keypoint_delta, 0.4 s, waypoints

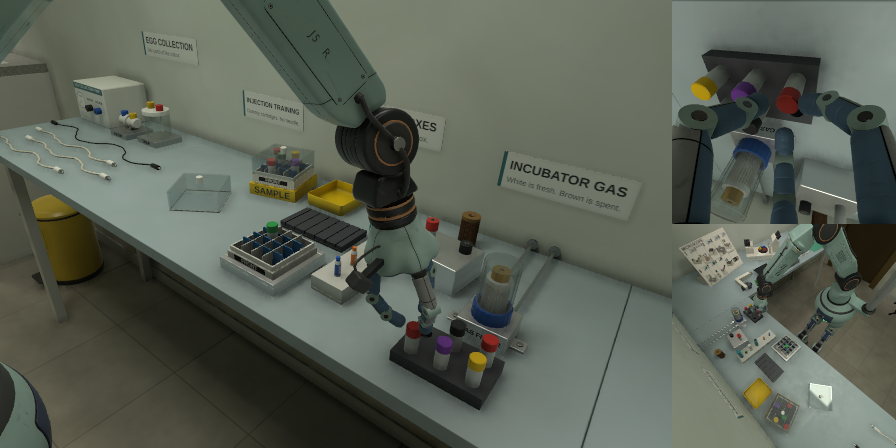R 124 390 472, 29 96 -6, -34 16 93, 29, tips 0 -23 147, 19 11 147, -19 12 147. Base. Camera 469, 2 47 88, 100 -4 0

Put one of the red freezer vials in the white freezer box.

R500519500498501504501500496t500500500i500500500m500500500 B500500500
